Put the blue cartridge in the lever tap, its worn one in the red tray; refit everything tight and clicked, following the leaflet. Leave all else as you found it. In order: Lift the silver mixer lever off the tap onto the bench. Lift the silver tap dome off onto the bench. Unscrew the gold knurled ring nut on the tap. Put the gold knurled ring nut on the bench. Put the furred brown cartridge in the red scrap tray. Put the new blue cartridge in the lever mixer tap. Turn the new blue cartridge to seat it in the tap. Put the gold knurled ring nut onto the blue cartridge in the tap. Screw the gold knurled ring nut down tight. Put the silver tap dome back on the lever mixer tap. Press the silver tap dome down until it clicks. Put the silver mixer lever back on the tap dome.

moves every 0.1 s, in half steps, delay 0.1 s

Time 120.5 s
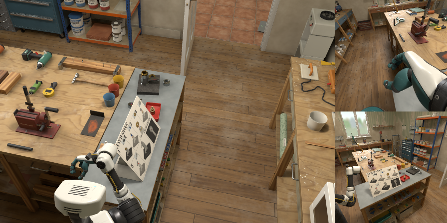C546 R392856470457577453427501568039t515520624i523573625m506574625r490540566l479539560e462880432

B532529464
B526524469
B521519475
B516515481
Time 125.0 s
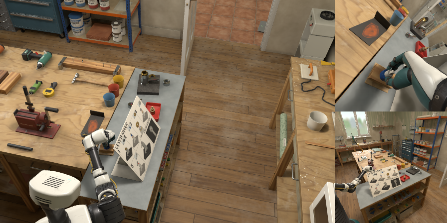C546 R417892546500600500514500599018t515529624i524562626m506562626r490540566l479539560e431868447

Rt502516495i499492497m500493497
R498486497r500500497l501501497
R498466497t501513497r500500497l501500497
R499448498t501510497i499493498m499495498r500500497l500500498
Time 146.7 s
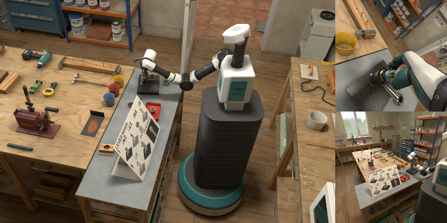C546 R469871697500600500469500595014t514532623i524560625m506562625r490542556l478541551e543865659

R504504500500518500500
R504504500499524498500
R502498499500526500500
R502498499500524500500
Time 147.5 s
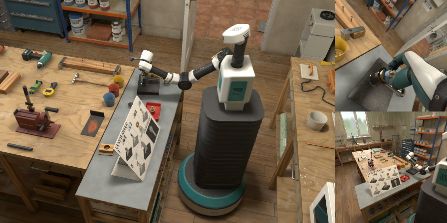C546 R470871697500600500492500600014t514532624i524560625m506561624r490543555l478541551e540862658

R503496498t502508498i499496499m500497499
Rt500501500i500499500m500499500
R502494499t500498500i500502500m500502500
R502490499t500496500i500504500m500504500
R502470499t501491500i500512500m500510500r500499502l500499501
R504450500500498500500t501498500i500504500m500502500
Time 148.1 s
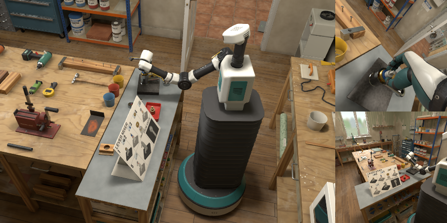C546 R470871698500600499492501600021t514528624i524563625m506565625r490543556l478541551e540862658

R512442507500486500500t501489500i500512500m500511500r500498506l501498505
R521450517500472500500t500482500i500519500m500519500r500499504
R527470528500458500500
R531492533500446500500t500490500m500510500r500500502l500500502
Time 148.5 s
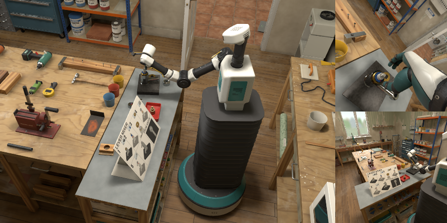C546 R472861700500600499479501598056t515512624i524583626m506582625r490541561l479539555e539860660

R530514531500440500500
R525528524500440500500r500500502l500500502
R521540517500440500500r500500502
R520544516499440503500l500500502
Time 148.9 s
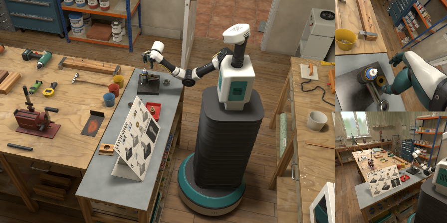C546 R477865706501600500442501581067t515506624i524588625m506588625r490541563l478539557e549868672

R519550514499440503500r500500502
R517550515498440501500
R516552514498442501500r500499501l501500501
R516548514498446501500r500499501
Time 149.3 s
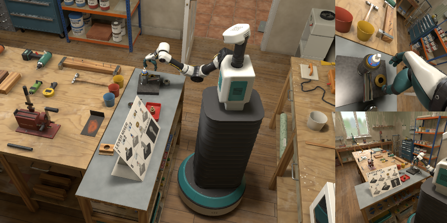C546 R481875710501600500413501549067t515506624i524588625m506588625r490541565l478539559e565872689

R513540508498456501500
R509526506498468501500
R504512502498482501500
hold
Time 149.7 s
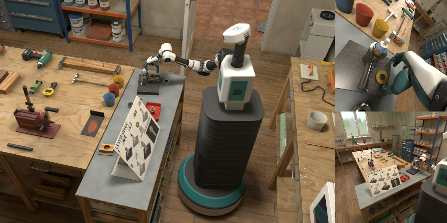C546 R483883712501600500403501523067t515506624i524588625m506588625r490540566l479539560e578870702

hold
hold
R502520499501502502500
R503542501
R504552500
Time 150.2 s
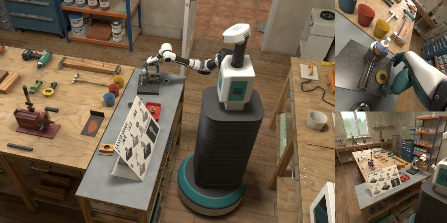C546 R483885712500600499402500522067t515506624i524588625m506588625r490540566l479539560e580869703

R502544499t500507500i500493500m500494500
R501536497t500513500i500487500m500488500
R501530497t500512500i500487500m500488500
R502518499t500501500i499500500m500497500
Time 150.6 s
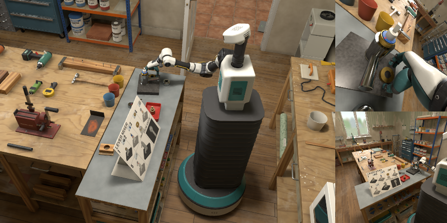C546 R483895712500600500402500522054t515512624i524581625m506581625r490540566l479539560e582873700

R502504499t501509499i499496500m500497499r500500499l500500499
Rt502525495i499489498m500491497r500500497l500500497
Rt503537489i498481496m500484495
Ri498481496m499483495r500500497l501500497
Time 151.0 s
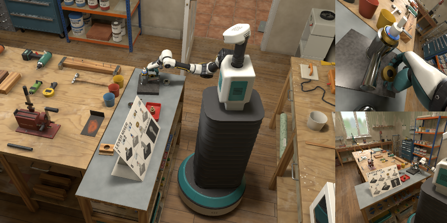C546 R483897712500600500402500522043t515519624i524577625m506576625r490540565l479539558e583873699

R501486497t503536488i498478495m499480494r500500497
R501464497l501501498
R496440500501492502500t503533490i498480496m500483495r500500497l500500498
R490426507501478502500t502525493i498486497m501488497l500500498
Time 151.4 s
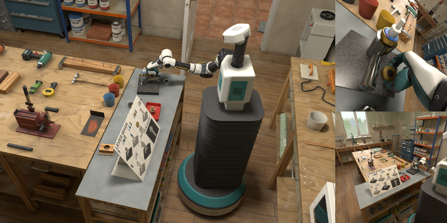C546 R483895712500600500402500522041t515519624i524575625m505574625r491540561l480539555e583873700

R483418511502462499500t502518496i498490498m501492498r499500497l500500498
R478412514500450500500l500501498
R474412515500444500500r500501498
R474412515500442500500t501521496i499489498m500491498l500501499
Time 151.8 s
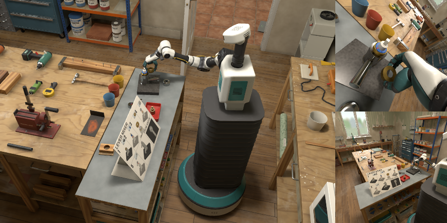C546 R480880714500600500400500499042t515518624i524575625m506575625r490540558l479540552e577863709

R474418505500442500500t502526494i498486497m500489497r500502499l500501499
R478426495500442500500t502529492i498484497m500487496
R481440479498442501500l500501499
R482456461498442501500r499502499
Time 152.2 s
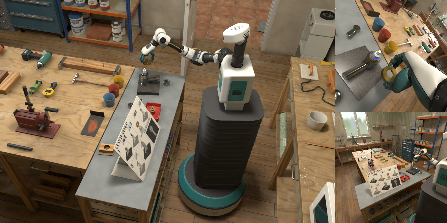C546 R475864716500600500409500459042t515518624i524575625m506575625r490542556l478541551e564852711

R485474443500442500500
R487490428500444500500
R491498427500452500500t502526494i498485497
R495502441501464502500t502525494i498486497m499488497
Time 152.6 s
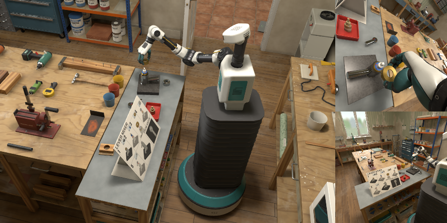C546 R471859706500600500432500426041t515519624i524575626m506575625r490543556l478542551e551848703

R498500461501476502500t502524494
Rt502523494i498487497m500489497
Rt502522495m500490497
hold
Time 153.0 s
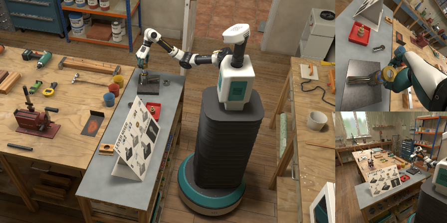C546 R469860698499600500447500415042t515518624i524575625m506575625r490543556l478542551e546849697

Rt502525494i499486497m500489496
R502498496t502523495i499487498m500490497
R501510497501498497500t501518496i499490498m501492498
R501526497501496497500t501515498i499492499m501494499
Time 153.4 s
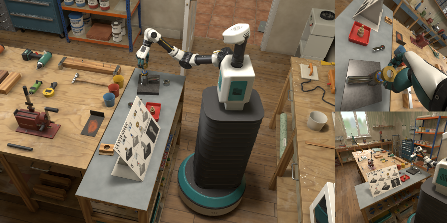C546 R470860698499600500447500415042t515518624i524575625m506574625r490543556l478542550e546849697

R501534497499488498500t501512498i499493499m500495499
R502538496500480500500t501511498
R503532498501478502500i499494499m500496499
R503526498501482502500t501512498i499493499m500495499
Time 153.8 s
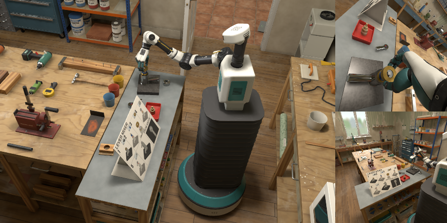C546 R469867698501600500454500411043t515517624i524575625m506575625r490543556l478542550e545849695

R503520498t501516498i499492499m500494499
R502518496500500500500t501518497i498490498m500493498
R503512498500516500500m500492498
R503504498500536500500t501516497
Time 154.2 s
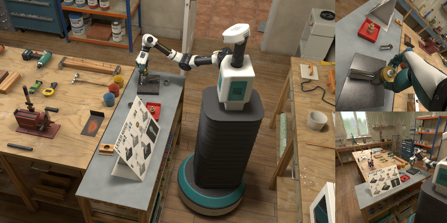C546 R469872698500600500461500408042t515518624i524576625m506575625r490543556l478542550e545850694

R502500499502570499500i499491498m500493498
R502500499502598499500
R502500499500614500500
R502500499501616502500
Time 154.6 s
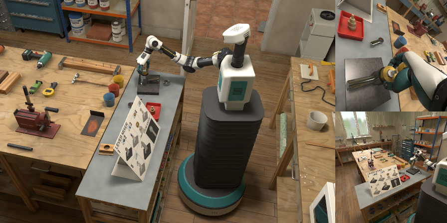C546 R469873698501600501426501433042t515517624i524575625m506574625r490543556l478542550e554858697

R502500499501614502500t502518497i498490499
R502500499501614502500t502519496m500492498
R501500497502612499500
R501500497502612499500m500493498
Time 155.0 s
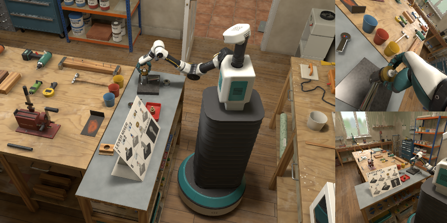C546 R470873698500600500400500505042t515517624i524575625m506574625r490543556l478542550e559869687

R501500497502614499500t501518497
R502500499502616499500
R501498497502618499500t502518497i499492499m500494499
R501498497503616498500t502517497
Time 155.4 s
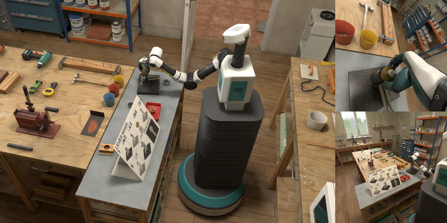C546 R470873698500600499433501574042t514517624i523575625m506574624r490543556l478542550e550870666

R501498497503594498500t503517497
R501498497502564499500t503514498i499493499m500495499
R502498499500522500500t502506500i500497500m500498500
R502496499500484500500t500499500i500501500m500501500
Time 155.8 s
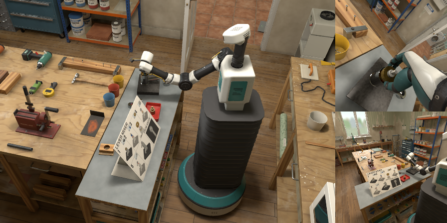C546 R469873698501600500491500600043t513517624i523575626m506575625r490543556l478542550e541863658

R502498499500442500500t500497500i500503500m500503500
R501498497500408500500t500496500i500505500m500505500
R503496498500390500500t500496500i500505500m500505500r500498504l500499503
R504494500499386503500t501498500
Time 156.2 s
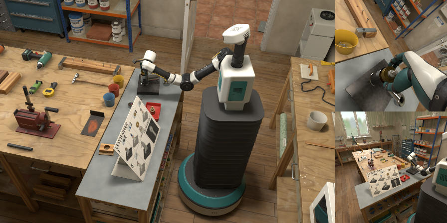C546 R469874698501600500459501591049t514513624i524578626m506578625r490543556l478542550e545867660

R504494500498388501500t501500500r500498507l501498505
R502496499498388501500l500499503
R501496497498388501500r500500504l501498503
R502496496498388501500r500500502l501499503
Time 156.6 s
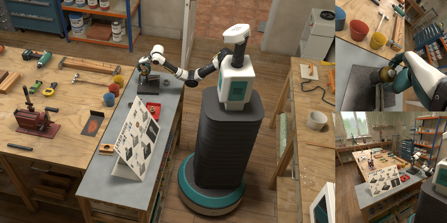C546 R469873698501600501406501535054t514512624i523581626m506581625r490540563l478540556e555871677

R502494496497388499500r500500502
R502492499497386499500
R502494499496386500500r500500501l500500501
R502494499496384500500t501501500i500499500m500499500l500500501
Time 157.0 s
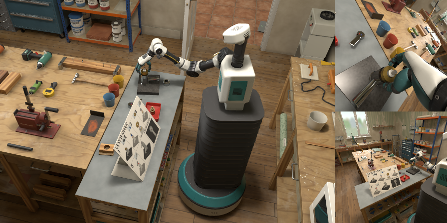C546 R469873698501600502409502459054t514512624i523581626m506581625r490540565l479539558e557863695

R501494497496404500500t501505500i500495500m500495500
R502492496498430501500
R503494498500470500500t500505500i500495500m500495500
R503494498500510500500t500501500i500499500m501500500
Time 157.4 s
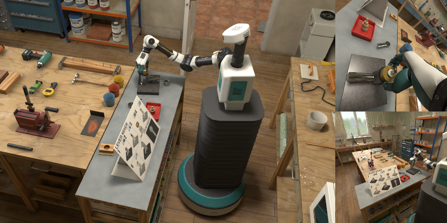C546 R469873698501600500455501411047t515515624i523577626m506577625r490540566l479539559e547852695

R504496500500552500500t501516497i499492498m500494498r500500498l500501499
R504498500500588500500t503530493i499485497m500487496r500500497l501500497
R503498498501608502500t504535490i498482496m499484495r500500497l501501497
R502496496501616502500t504531491i498483496m499485495r500500497
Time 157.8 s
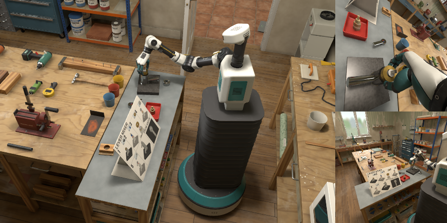C546 R469873698501600500432501427042t514519624i524576625m506576625r490540564l479539558e553857697

R500496496501614502500t504529492i498482496m499485496r500500497l501501498
R498496497500612500500t503525494i498485497m500487497l500500498
R501496497502610499500t503520496i499488498m500491498r500500497l500500498
R501496497502610499500t502516497i499491499m500494499l500500498
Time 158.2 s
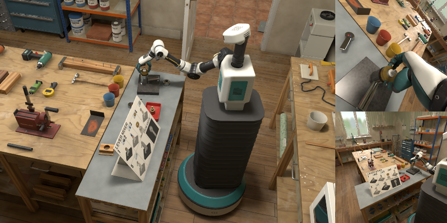C546 R470873698500600500400500498041t515518624i524575625m506574625r490540561l479540555e559868688

R501496497502612499500t502510498i499494499m500496499r500501497l500501498
R501496497502614499500t502508499i499496500m500498500l500501498
R500496496503616498500
R500496496503614498500t503513498i499494499m500496499r500502499
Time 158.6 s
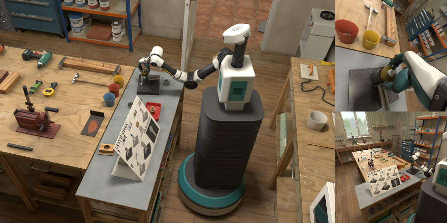C546 R470873698500600499428501570043t514516624i524575625m506574625r490541558l478541552e551871667

R500496496502602499500t503516498i499493499m500495499
R501496497502576499500t504515498l500501499
R501496497502538499500t502508499i499496499m500497499
R499496498501498497500t501500500i500499500m500499500r500499500l500500501
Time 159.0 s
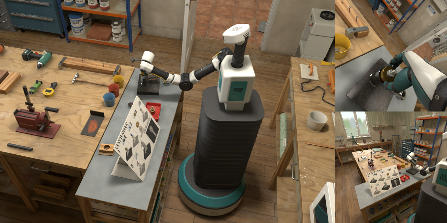C546 R470873698500600500489500599043t514517624i524574626m506574625r490543557l478541551e541863658

R499496498499458498500t500498500i500502500m500502500l500499501
R501498497499420498500t501496500i500504500m500504500
R503498498499394498500t500496500i500507500m500506500r500499502l500500501
R503496498500384500500t501497500i500505500r500498503l501498503
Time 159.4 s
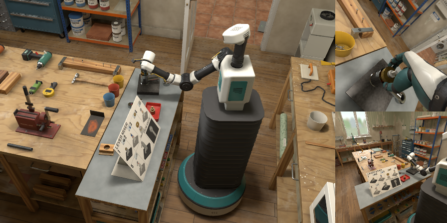C546 R469873698500600500467500594048t514513624i524577626m506577625r490542557l478541552e544866659

R502496499498384501500t501500500m501503500r500499506l501498503
R502496496498386501500l501498503
R502496496500388500500r500499503l501499503
R502496496499388498500r500500502
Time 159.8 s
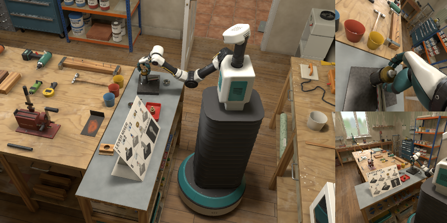C546 R469873698500600500409500542055t515512624i524581626m506581625r490540562l479539555e555872675

R501498497497386499500r500500502l500500502
R502496499496386500500r500500502
R502496499496384500500l500500501
R503494498497384499500l500501501
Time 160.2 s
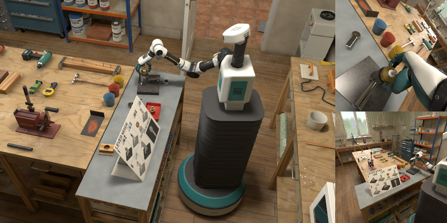C546 R469874698501600501406501466054t515512624i524581626m506582625r490540565l479538558e558864694

R502494496497392499500t500505500i500495500m500495500l500501501
R502494496498418501500
R502494496498446501500t500505500i500495500m500495500
R503494498498474501500t500504500i500496500m500496500
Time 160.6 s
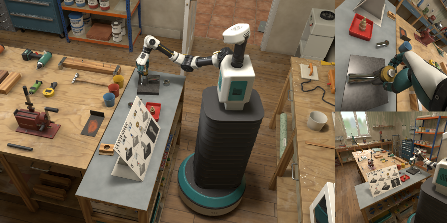C546 R469873698501600501451501413047t515515624i524578626m506578625r490540566l478539559e548853695

Rt500508499i500495499m500496499
Rt501523495i499489498m500490497r500501498l501500498
Rt502534490i498483496m499485495r500500497
Rt502530492i498484497m499486496r500500497l501500497
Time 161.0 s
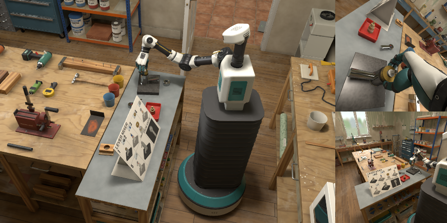C546 R469873698500600500462500408043t515518624i524576625m506575625r490540565l479539559e545851694

Rt502528493r500500497
Rt502524494i499486497m500488496r500500497l500500498
R503492498t501520496i499489498m500490498r500500497l500500498
Rt501516497i499491498m501493498r500500497l500501498
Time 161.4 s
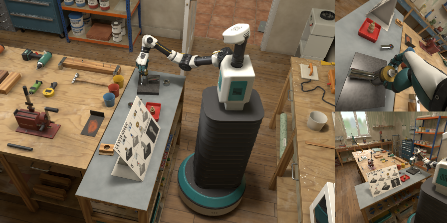C546 R469873698500600500462500408042t515518624i524575625m506574625r491540561l479539556e545851694

Rt501512498i499493499m501494499l500501498
Rt500509499i499494499m500495499r500501498l500501498
Rl500501498
R503494498t500511498r499501498
R502494499500512500500t501512498i499493499m500494498r499501499l500501499
